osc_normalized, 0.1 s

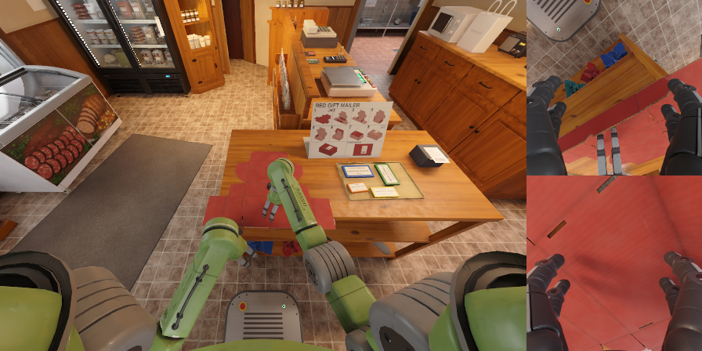R 491 -61 894, 0 -1 -100, -81 59 0, 120, tips 18 -68 147, 18 68 146, -18 68 147, -18 -69 147. L 296 96 963, 22 0 -97, 60 79 13, 126, tips 18 72 146, 18 -72 146, -18 -72 146, -18 72 146. Base. Head 0 52. Camera 107 0 1606, 62 0 -79, 0 -100 0

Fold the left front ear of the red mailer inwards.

[-0.009, 0.006, 0.000, 0.000, 0.000, 0.110, -0.91, 0.000, 0.000, 0.000, 0.000, 0.000, 0.000, 0.000, 0.000, 0.000, 0.000, 0.000, 0.000, -0.013, 0.003, -0.007, -0.023, 0.010, 0.104, -1.00, 0.000, 0.000, 0.000, 0.000, 0.000, 0.000, 0.000, 0.000, 0.000, 0.000, 0.000, 0.000, 0.000, 0.000, 0.000, 0.000, 0.000]
